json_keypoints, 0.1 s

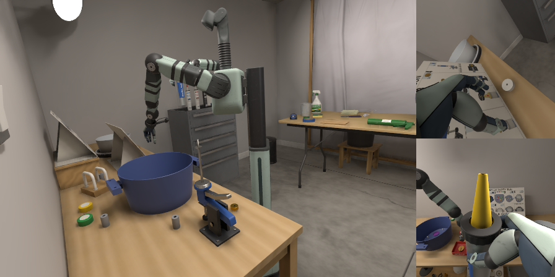R 401 -151 483, -39 66 -64, 87 50 -1, 46, tips 13 9 104, 18 67 105, 3 68 105, -11 64 102. L 531 75 141, -1 1 -100, -82 57 1, 63, tips 12 -1 104, 20 -77 105, 5 -76 105, -8 -33 55. Base. Camera -138 1181 433, 26 -93 -24, -96 -24 -10
{"right": {"points": [448.4, -230.8, 559.1, 372.9, -167.6, 482.9, 430.1, -134.6, 482.2], "thumb": [12.9, 9.0, 104.4], "index": [17.9, 67.3, 105.1], "middle": [3.2, 67.9, 105.3], "ring": [-11.0, 63.9, 102.2]}, "left": {"points": [531.7, 74.0, 261.2, 496.8, 98.7, 141.8, 564.5, 51.3, 140.7], "thumb": [12.2, -1.3, 104.4], "index": [20.0, -76.7, 105.3], "middle": [4.9, -76.3, 105.2], "ring": [-8.3, -33.5, 55.0]}, "base": [0.0, 0.0, 0.000]}

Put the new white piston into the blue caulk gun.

{"right": {"points": [448.6, -231.1, 559.5, 379.4, -164.3, 483.3, 423.9, -138.6, 482.7], "thumb": [13.3, 32.0, 100.5], "index": [17.4, 56.3, 104.2], "middle": [3.3, 59.6, 103.3], "ring": [-10.5, 61.2, 102.3]}, "left": {"points": [563.2, 34.9, 254.0, 531.5, 62.7, 134.3, 594.2, 8.8, 133.7], "thumb": [12.3, -1.8, 104.4], "index": [19.9, -76.4, 105.3], "middle": [4.9, -76.5, 105.2], "ring": [-8.3, -33.6, 54.4]}, "base": [-0.1, 0.1, 0.000]}
